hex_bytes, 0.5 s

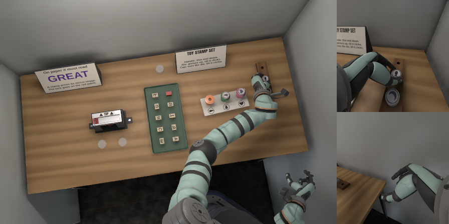R 422 1269 60, -12 71 70, 99 0 17, 32, tips 13 9 104, 12 70 106, 6 37 62. L 359 1378 439, 52 74 42, 65 -3 -76, 14, tips 13 -21 105, 13 -58 106, 6 -37 62. Base. Camera 2205, -2 98 22, 100 2 0

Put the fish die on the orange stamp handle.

8008048038008008009A180080080080080080080080080085F802794800800800FFF8067B27E780C8317E78017FF7D7800800800
